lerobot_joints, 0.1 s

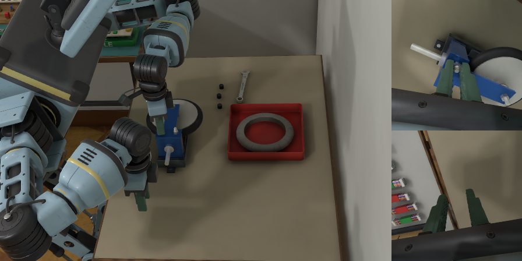R joints 138 79 -91 134 -77 99 -124, 359 -339 168, 0 0 -100, 1 100 0, 30. L joints 130 8 -90 113 -82 88 -61, 355 -34 129, 0 0 -100, -24 97 0, 12. Torso joints 345. Base. Camera 679 -1379 1322, -12 74 -66, 99 9 -9
{"right_j1.pos": 137.8, "right_j2.pos": 78.9, "right_j3.pos": -91.0, "right_j4.pos": 133.6, "right_j5.pos": -77.0, "right_j6.pos": 98.8, "right_j7.pos": -123.6, "right_grip.pos": 27, "left_j1.pos": 129.7, "left_j2.pos": 8.2, "left_j3.pos": -90.1, "left_j4.pos": 113.3, "left_j5.pos": -81.9, "left_j6.pos": 87.9, "left_j7.pos": -61.5, "left_grip.pos": 11, "t1.pos": 345.1, "forward.pos": 0.0, "left.pos": 0.0, "turn_left.pos": 0.0}

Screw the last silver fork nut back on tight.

{"right_j1.pos": 137.8, "right_j2.pos": 79.0, "right_j3.pos": -91.1, "right_j4.pos": 133.6, "right_j5.pos": -77.1, "right_j6.pos": 98.8, "right_j7.pos": -123.7, "right_grip.pos": 27, "left_j1.pos": 128.0, "left_j2.pos": 8.1, "left_j3.pos": -88.9, "left_j4.pos": 113.1, "left_j5.pos": -83.0, "left_j6.pos": 89.3, "left_j7.pos": -89.8, "left_grip.pos": 0, "t1.pos": 345.5, "forward.pos": 0.2, "left.pos": 0.1, "turn_left.pos": 0.0}
